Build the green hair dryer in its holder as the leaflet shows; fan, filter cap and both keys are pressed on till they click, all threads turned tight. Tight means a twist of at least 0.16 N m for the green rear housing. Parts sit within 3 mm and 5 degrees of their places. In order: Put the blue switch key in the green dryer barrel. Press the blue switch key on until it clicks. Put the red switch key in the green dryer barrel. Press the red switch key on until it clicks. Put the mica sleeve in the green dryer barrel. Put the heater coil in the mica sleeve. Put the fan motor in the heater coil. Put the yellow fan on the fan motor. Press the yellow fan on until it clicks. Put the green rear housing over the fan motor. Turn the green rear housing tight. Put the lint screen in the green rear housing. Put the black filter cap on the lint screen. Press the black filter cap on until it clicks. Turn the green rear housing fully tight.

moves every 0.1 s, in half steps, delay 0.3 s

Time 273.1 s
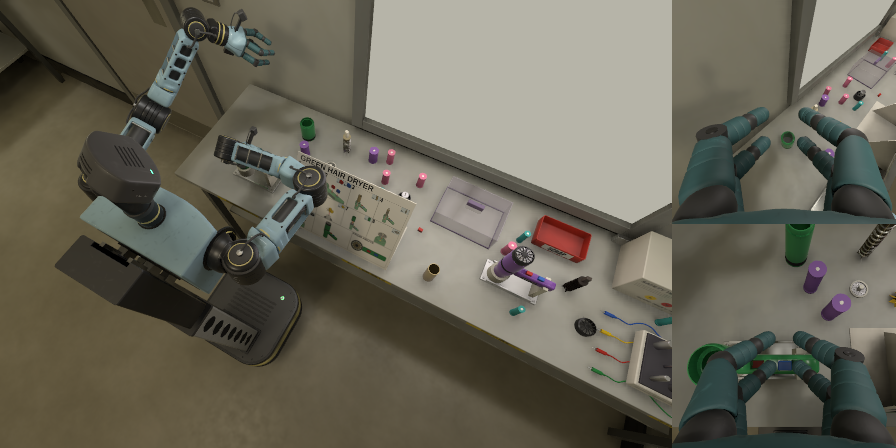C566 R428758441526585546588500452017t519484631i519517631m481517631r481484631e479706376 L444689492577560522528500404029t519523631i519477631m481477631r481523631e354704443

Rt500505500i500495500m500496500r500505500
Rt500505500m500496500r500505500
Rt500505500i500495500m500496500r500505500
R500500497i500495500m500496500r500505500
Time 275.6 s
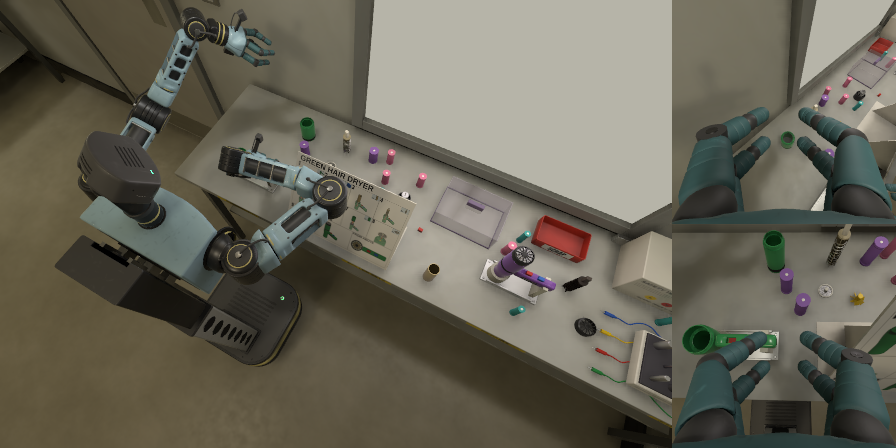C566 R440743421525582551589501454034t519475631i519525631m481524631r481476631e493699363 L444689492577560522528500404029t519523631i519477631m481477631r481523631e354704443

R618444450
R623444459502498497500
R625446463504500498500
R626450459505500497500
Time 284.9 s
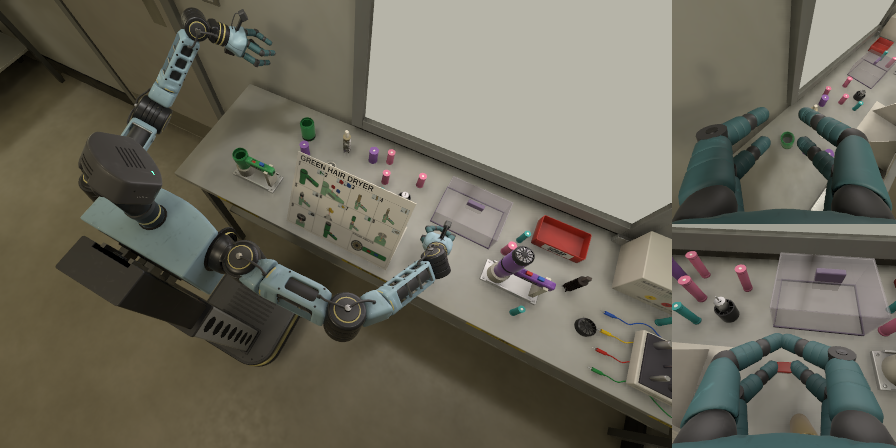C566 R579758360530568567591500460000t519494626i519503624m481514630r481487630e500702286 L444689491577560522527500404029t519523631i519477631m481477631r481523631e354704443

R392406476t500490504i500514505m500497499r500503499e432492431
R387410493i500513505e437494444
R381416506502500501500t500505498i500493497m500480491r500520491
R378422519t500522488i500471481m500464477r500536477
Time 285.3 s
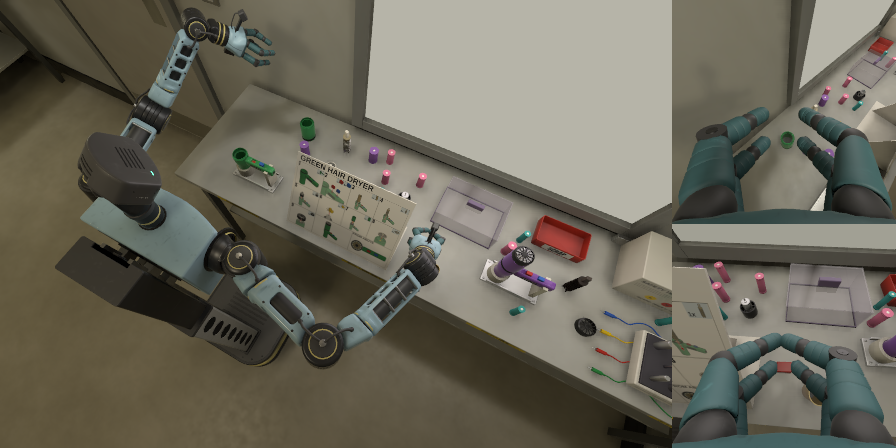C566 R564742352531568566591500458000t519490627i519505625m481515631r481486630e488700270 L444689491577560522527500404029t519523631i519477631m481477631r481523631e354704443

R375430530t500530481i500460468m500455464r500545464
R376440542t500521486i500471476r500543465e471486482
R374454557t500515491i500479484m500461472r500538473e485488490
R378470572t500509495i500487491m500467480r500531481e506486505
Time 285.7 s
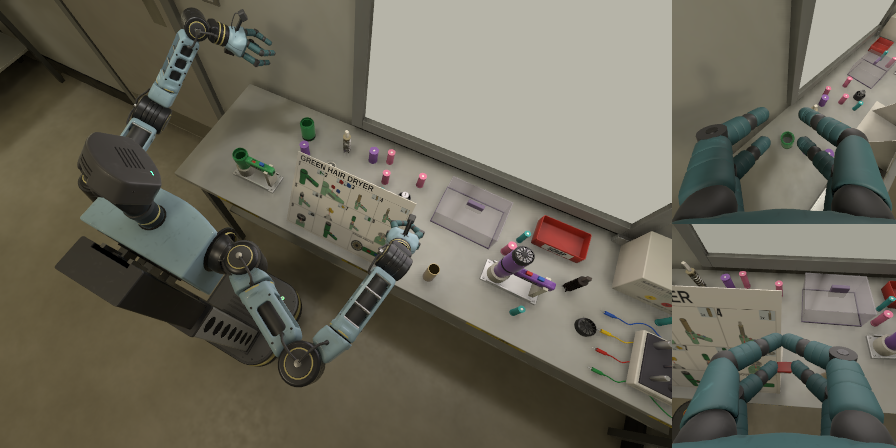C566 R546728353532568566590499457000t519493626i519503624m481514630r481487630e477699262 L444689491577560522528500404029t519523631i519477631m481477631r481523631e354704443

R382480583499500502500t500503498i500495496m500475487r500524487e530482521
R392474593t500497501i500503501m500484493r500515493e554482537
R401464600t500491504i500512505m500493498r500506498e578488556
R407454603t500490504i500514506m500497499r500503499e593496575
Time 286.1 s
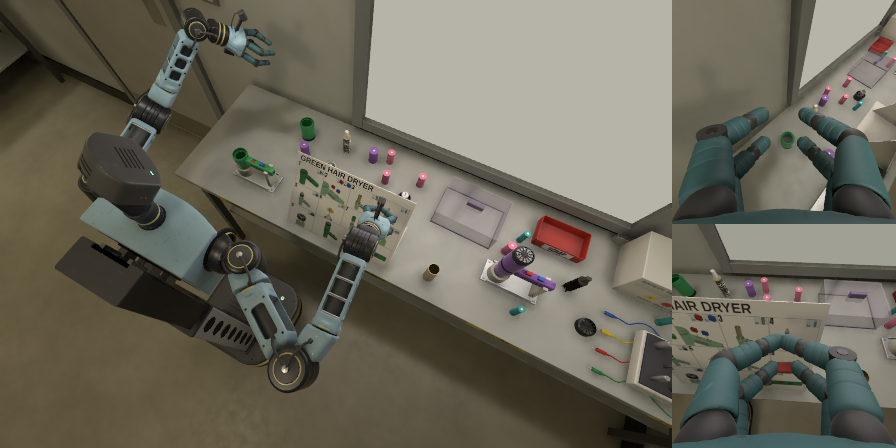C566 R527721363532568566590499457000t519493626i519503623m481514630r481487630e473696259 L444689491577560522528500404029t519523631i519477631m481477631r481523631e354704443

R410454602t500498501i500504502m500488495r500511496e602502600
R405464599503500500500t500516492i500479488m500469482r500530483e600508616
R398478595503502500500t500529482i500462471m500456466r500543466
R390490592t500526483i500465471m500455463r500545463
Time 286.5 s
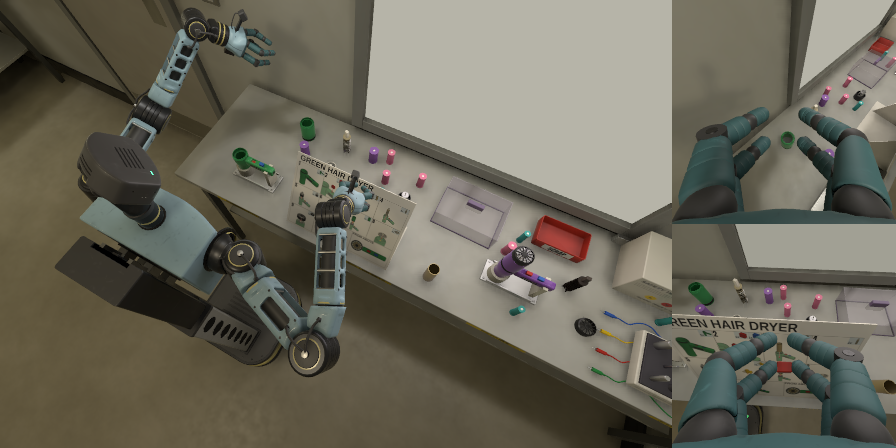C566 R511715379532569565590499457013t519484629i519513628m481516631r481485631e484694267 L444689491577560522528500404029t519523631i519477631m481477631r481523631e354704443

R387496589t500518489i500475481m500458468r500542468
R384502587502502501500t500512493i500483488m500464476r500536476
R380508582502502501500t500506497i500490494m500471483r500529483e535522690 Le503500500
R377516574t500500501i500498499m500479490r500521490e510514685
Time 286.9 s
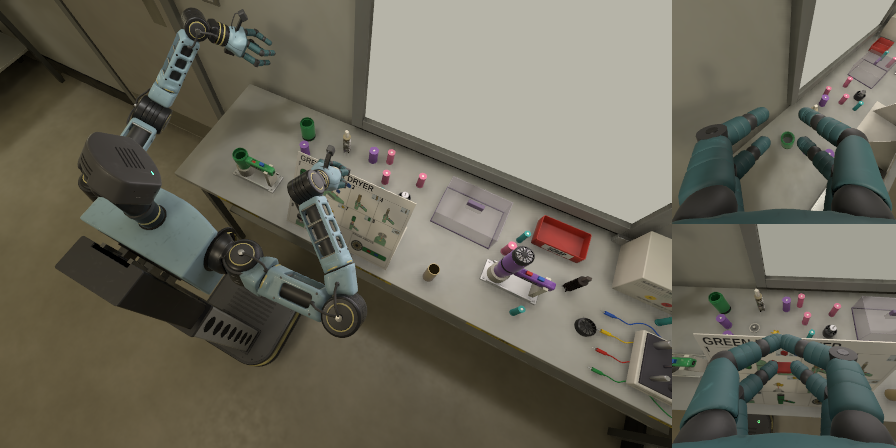C566 R496712395532569565590499456000t519493625i519502623m481514630r481487630e501696287 L444689491577560522528500404029t519523631i519477631m481477631r481523631e354704443

R373524566t500494503i500507503m500488495r500512495
R372532557501502498500t500489504i500515506m500497499r500503499
R371540549t500490504r500503499
R370548543t500506497i500493496m500479490r500521490e450502646
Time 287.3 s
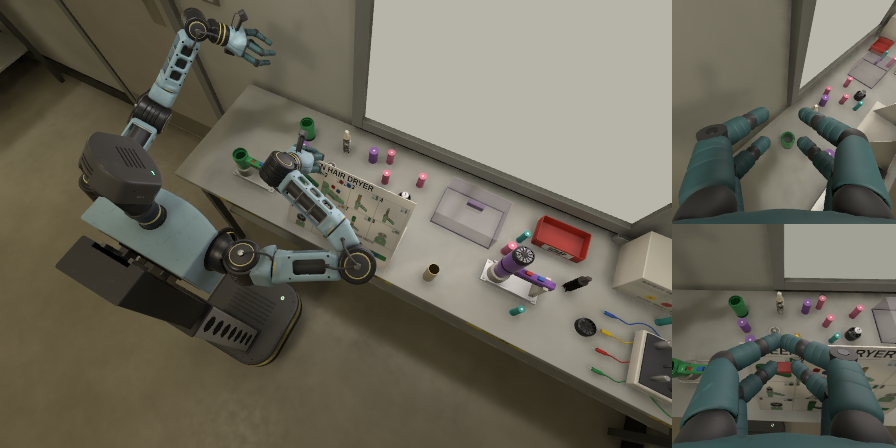C566 R477714409533569565589500455000t519492626i519504623m481514630r481486630e509700318 L444689492577560522528500404029t519523631i519477631m481477631r481523631e354704443

R371554539502500501500t500523487i500470480m500462475r500537475e442482627
R378560542t500531480i500460468m500455463r500545463e433470615
R386566548500502500500t500521486i500471477r500544464e426466607
R398574560t500514492i500480486m500461472r500539472e421484598
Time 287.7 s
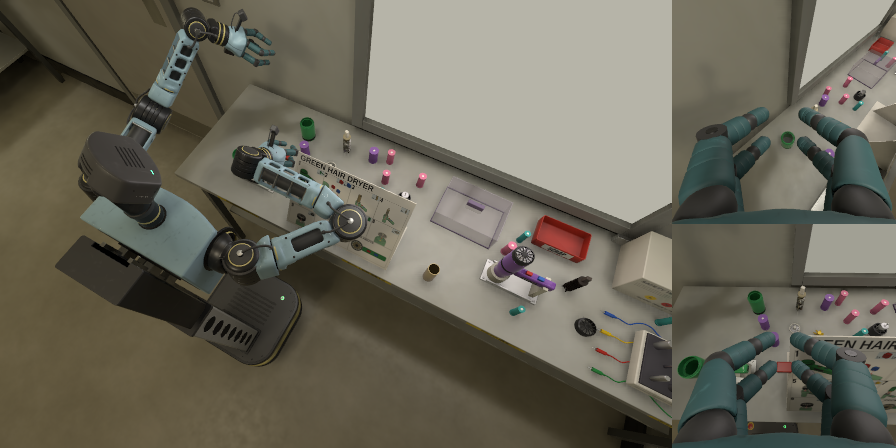C566 R456721418534568564588500453007t519487628i519510626m481515630r481486630e504701345 L444689492577560522528500404029t519523631i519477631m481477631r481523631e354704443

R409578568t500509496i500487492m500467480r500533480e421506585
R421584578500500503500t500503499i500495498m500475487r500525487e423526572
R434586585500500503500t500497502i500503502m500483493r500516493
R444584588t500491504i500512506m500493498r500507498
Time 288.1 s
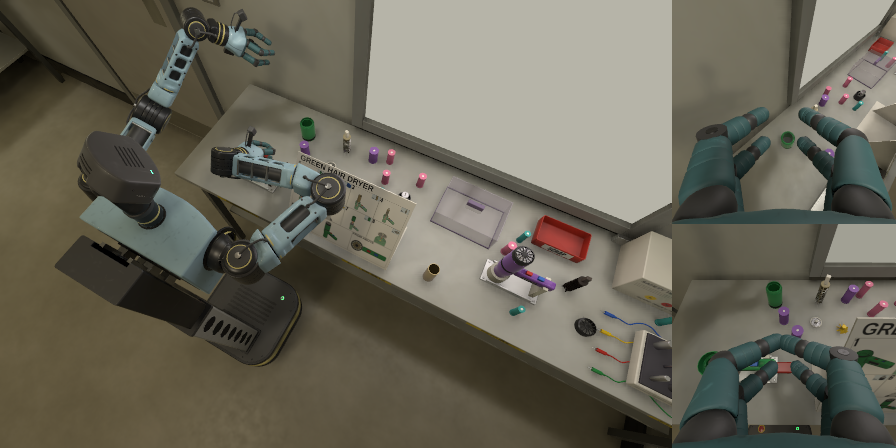C566 R438732427536568564588499452000t519493625i519502622m481514630r481487630e492697364 L444689492577560522528500404029t519523631i519477631m481477631r481523631e354704443

R451580586502500501500t500489504i500515506m500497499r500503499
R461566573t500498501i500504502m500488495r500511495
R473550555t500515492i500480488m500470483r500530483
R485530532t500529483i500463472m500457467r500543467
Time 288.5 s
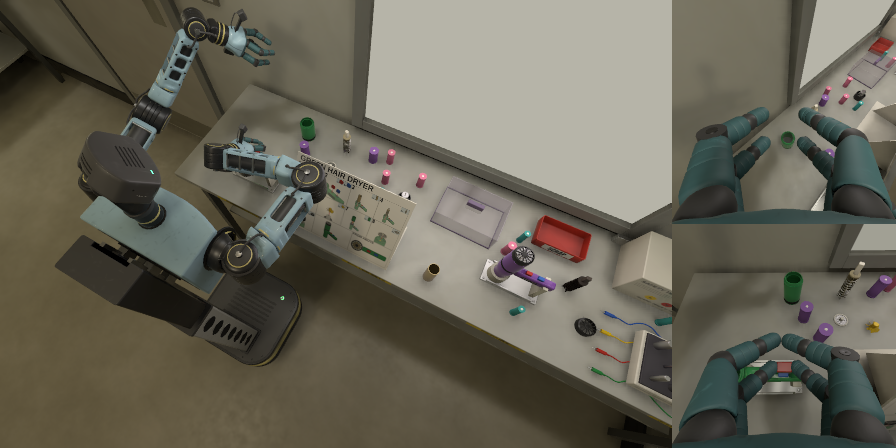C566 R427746442536568563587499451005t519487628i519508626m481515631r481486631e479701376 L444689492577560522528500404029t519523631i519477631m481477631r481523631e354704443

Rt500526483i500465472m500455464r500544464
Rt500518489i500476481m500458467r500542468
Rt500512493i500484489m500464476r500536476
R501500498t500507497i500491495m500471483r500529484
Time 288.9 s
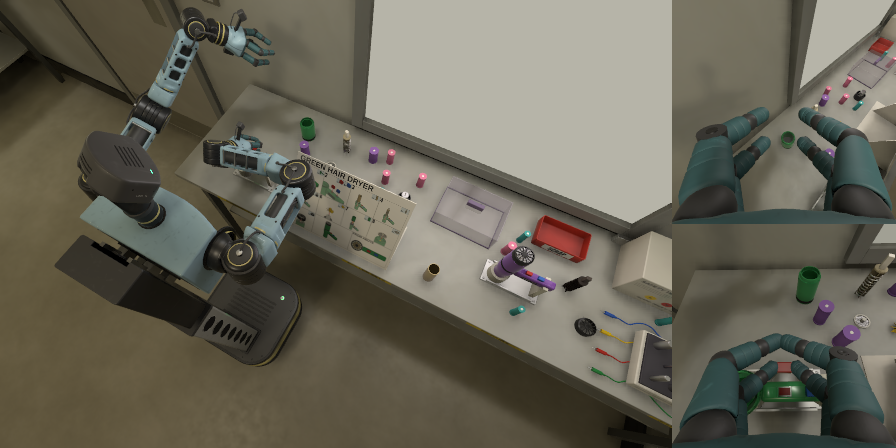C566 R423754451536568564587500451000t519493625i519502622m481514630r481487630e470706381 L444689492577560522528500404029t519523631i519477631m481477631r481523631e354704443

Rt500501500i500499500m500479490r500521490
Rt500494503i500508504m500488495r500512496
Rt500489505i500516506m500497499r500503499
Rr500503499
Rt500506497i500493496m500479490r500521490
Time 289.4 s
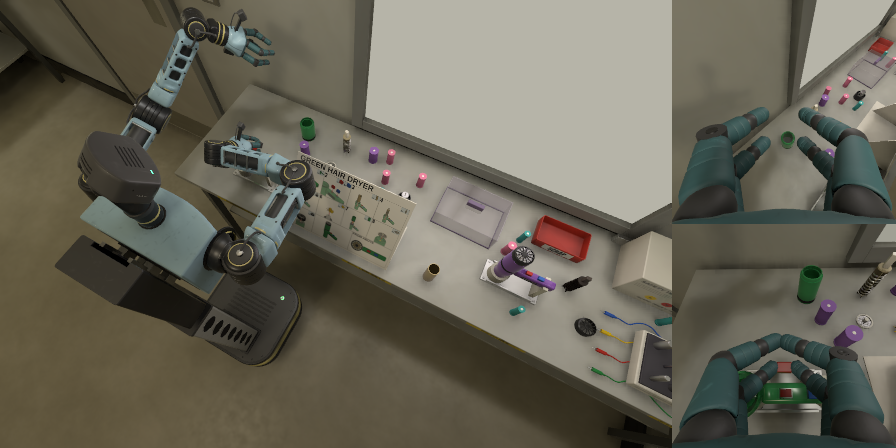C566 R423754451536568564587500451000t519492626i519503623m481514630r481486630e470706381 L444689492577560522528500404029t519523631i519477631m481477631r481523631e354704443

Rt500523487i500470481m500463476r500537476
Rt500531480i500460468m500455463r500545463
Rt500521486i500471476
Rt500514491i500480485m500461471r500539471
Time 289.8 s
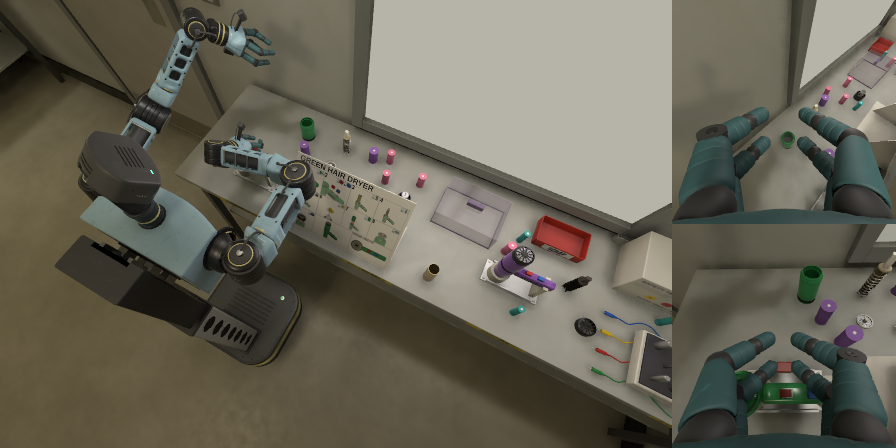C566 R423754451536568564587500451007t519487628i519511626m481515630r481486631e470706381 L444689492577560522528500404029t519523631i519477631m481477631r481523631e354704443

Rt500509495i500487492m500467479r500533479
Rt500503499i500495498m500475487r500525487
R502500497t500497502i500504502m500483493r500516493
Rt500491504i500512505m500493497r500507497
Rt500489504i500515506m500497499r500503499
Rt500497502i500504503m500489496r500511496
Rt500515492i500481489m500470483r500530483
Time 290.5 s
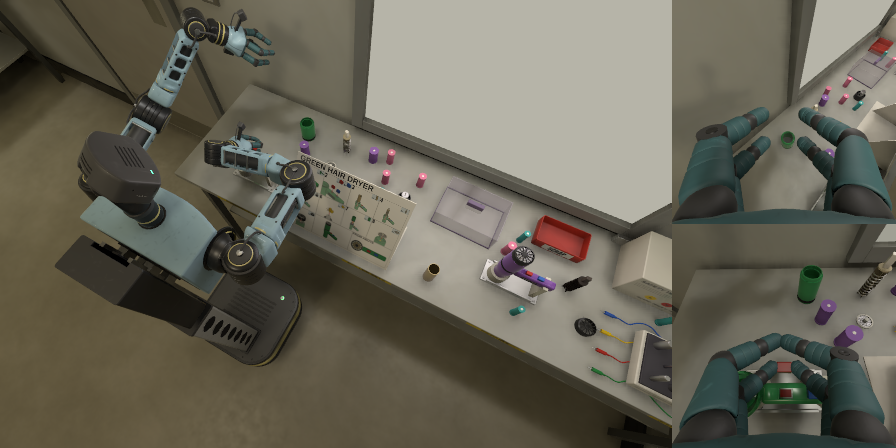C566 R423754451536568564587500451000t519491627i519504623m481514630r481486631e470706381 L444689492577560522528500404029t519523631i519477631m481477631r481523631e354704443

Rt500529482i500463472m500457467r500543467
Rt500527482i500465471m500455463r500545463
Rt500517489i500476482m500459468r500541468
Rt500511494i500484490m500465477r500535476
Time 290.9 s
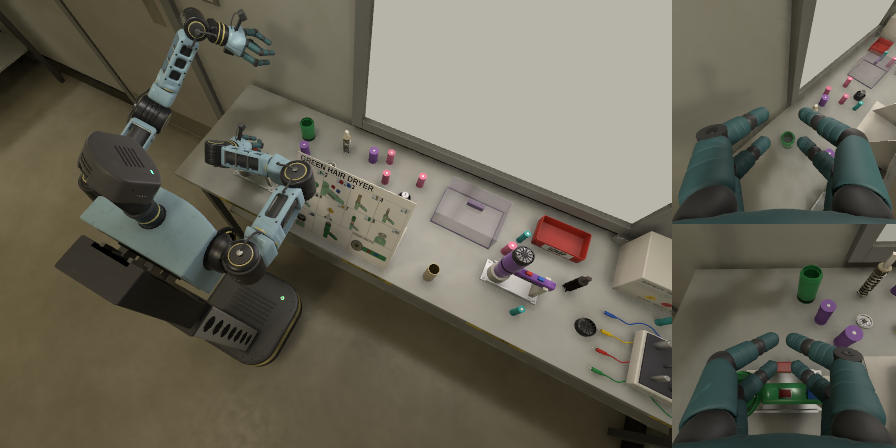C566 R423754451535568564587500451000t519492626i519505624m481514630r481486630e471706381 L444689492577560522528500404029t519523631i519477631m481477631r481523631e354704443

Rt500505498i500492496m500472484r500528484
R497500490t500499501i500500501m500480491r500520491
R490504477t500493503i500508504m500489496r500511496
R484510465501498498500t500489505i500515506m500497499r500503499
R479514458504498498500t500491504
R483518464504498498500t500506498i500494497m500481491r500519491
R487522475t500523488i500471482m500464477r500536477
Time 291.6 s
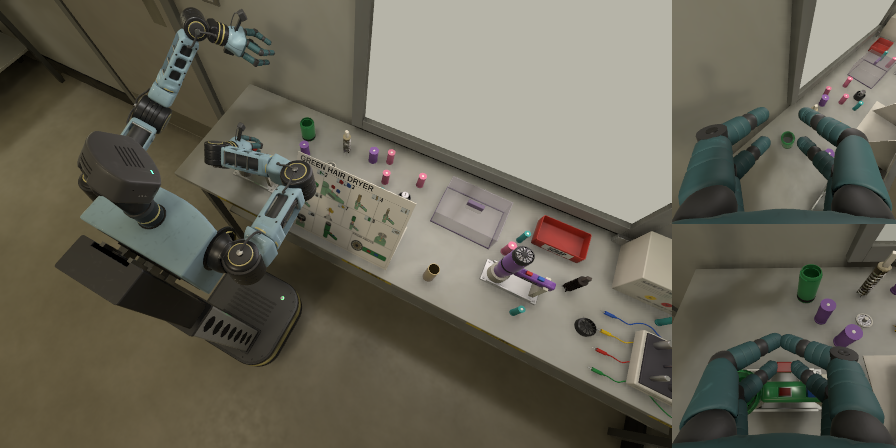C566 R423755450536568564587500451000t519490627i519504624m481514630r481486631e471706381 L444689492577560522528500404029t519523631i519477631m481477631r481523631e354704443

R494522488t500531480i500460468m500455463r500545463
Rt500521485i500470476m500456464r500544464
Rt500515491i500479485m500461472r500540471
Rt500509495i500487492m500467480r500533479
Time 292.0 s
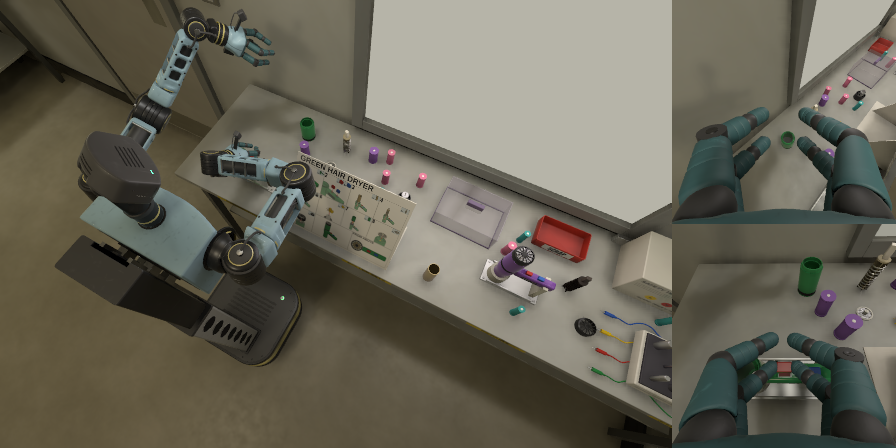C566 R420757445535567566588500452000t519492627i519506624m481514630r481486630e470708381 L444689492577560522528500404029t519523631i519477631m481477631r481523631e354704443

R501500496t500503498i500494497m500475486r500526486
Rt500497501i500503501m500483492r500517492
Rt500492503i500511505m500493497r500508497
Rt500490504i500516506m500497499r500503499
Rt500496503i500506504m500490497r500510497
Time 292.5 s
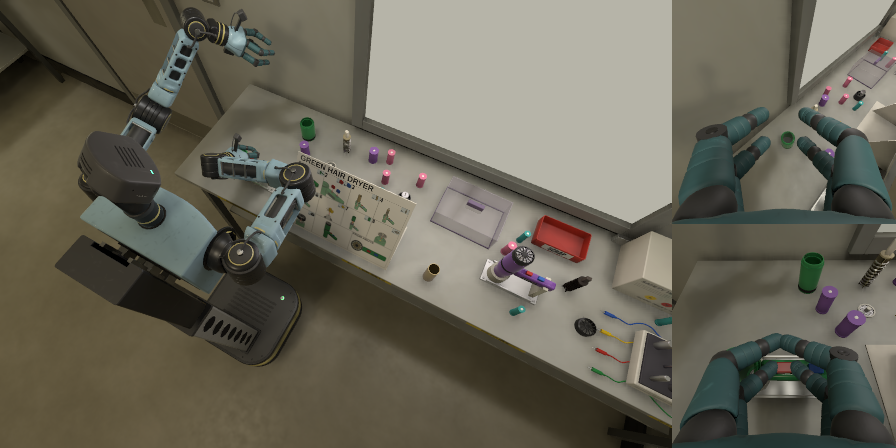C566 R419759444535567566588500452000t519492626i519503622m481514630r481486630e470709381 L444689492577560522528500404029t519523631i519477631m481477631r481523631e354704443

Rt500514494i500482491m500471485r500529485
Rt500528483i500463473m500457468r500543468
Rt500527482i500464471m500455464r500545463
Rt500517489i500476481m500458469r500541468
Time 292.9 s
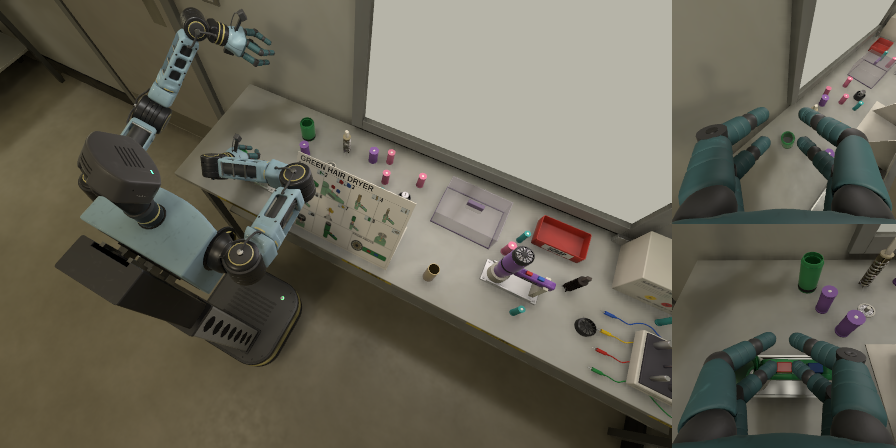C566 R419759444535567566588500452014t519484630i519514627m481515630r481485631e470709381 L444689492577560522528500404029t519523631i519477631m481477631r481523631e354704443

Rt500511493i500484489m500465477r500535476
R500504497t500506497i500492495m500472484r500528484
R498508499t500500501i500499500m500480490r500520490
Rt500494503i500509504m500489496r500511496
Rt500489504i500515506m500497499r500503499
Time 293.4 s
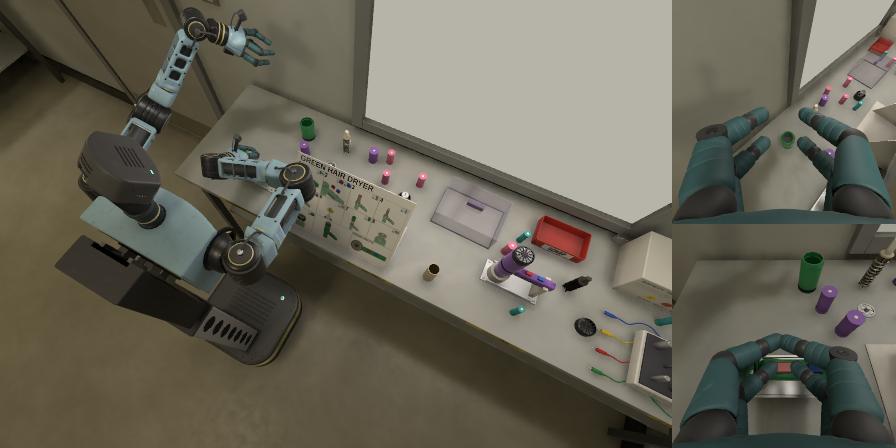C566 R419759444535567566588500452000t519493626i519502622m481514630r481486630e470709381 L444689492577560522528500404029t519523631i519477631m481477631r481523631e354704443

hold
Rt500507497i500491496m500478490r500522490
Rt500524487i500469480m500462475r500538475
Rt500530481i500460469m500455464r500545463
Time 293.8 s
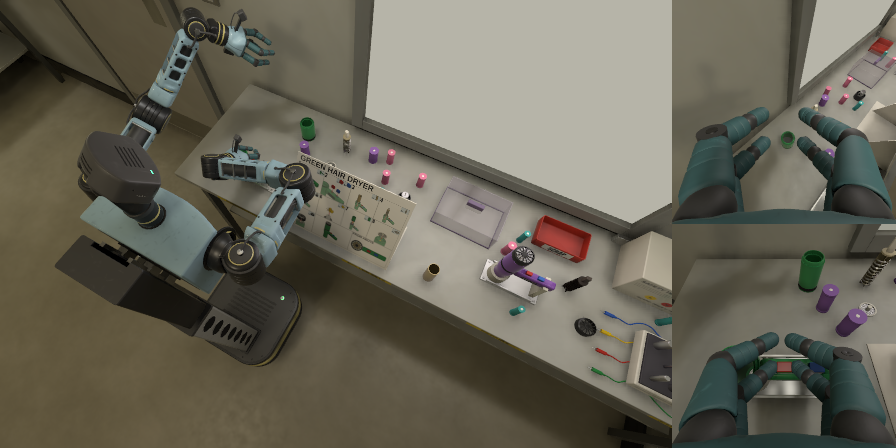C566 R419761444535567566588500452010t519485629i519511627m481515631r481485631e469709381 L444689492577560522528500404029t519523631i519477631m481477631r481523631e354704443

Rt500520486i500472476
Rt500514491i500480485m500461472r500538472
Rt500508495i500488492m500468480r500532480
Rt500502499i500496498m500476487r500524487
